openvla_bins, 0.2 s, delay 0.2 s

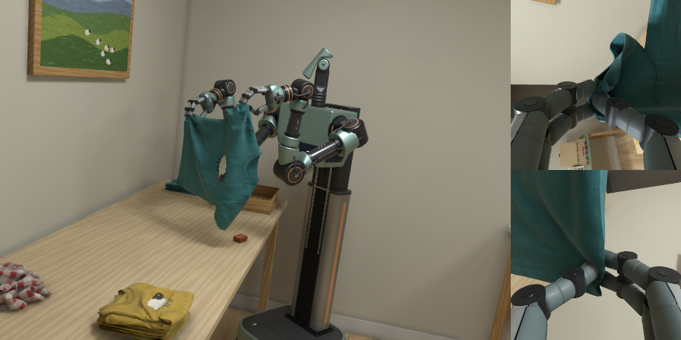R -254 -210 1867, -54 58 -62, -23 -80 -55, 0, tips 0 -6 142, 12 9 145, -12 8 145. L -37 -231 1661, -89 27 -36, 12 91 39, 0, tips 0 5 143, 12 -7 145, -12 -7 145. Base. Camera 646, 12 -97 -19

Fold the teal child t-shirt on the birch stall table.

128 128 128 128 128 128 0 128 128 128 128 128 128 128 128 128 128 128 127 128 128 128 0 128 128 128 128 128 128 128 128 128 127 127 128
